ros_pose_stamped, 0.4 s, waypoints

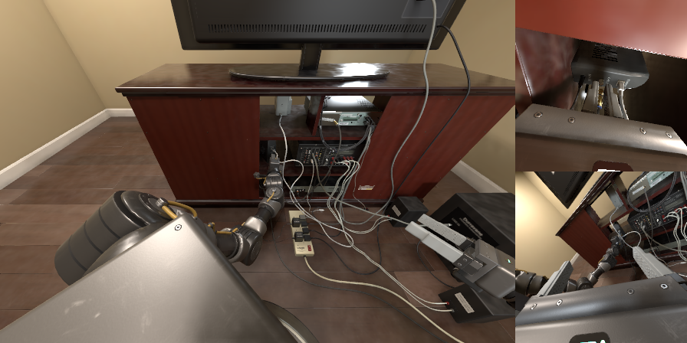R 493 -47 488, 25 97 -7, 87 -25 -43, 110. L 701 527 252, 74 68 -2, 6 -3 100, 11. Head 45 41. Camera 110 59 812, 53 53 -66, 70 -71 0
right_pose: {position: {x: 0.4931, y: -0.0475, z: 0.4884}, orientation: {x: -0.663, y: -0.309, z: -0.431, w: 0.528}}
right_gripper: {position: 0.1100}
left_pose: {position: {x: 0.7008, y: 0.5270, z: 0.2517}, orientation: {x: 0.309, y: 0.645, z: 0.648, w: 0.261}}
left_gripper: {position: 0.0114}
head: {pan: 0.780, tilt: 0.722}

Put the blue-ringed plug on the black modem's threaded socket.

right_pose: {position: {x: 0.4931, y: -0.0476, z: 0.4885}, orientation: {x: -0.663, y: -0.309, z: -0.431, w: 0.528}}
left_pose: {position: {x: 0.7022, y: 0.5316, z: 0.2526}, orientation: {x: 0.308, y: 0.645, z: 0.648, w: 0.261}}
left_gripper: {position: 0.0004}
head: {pan: 0.782, tilt: 0.721}
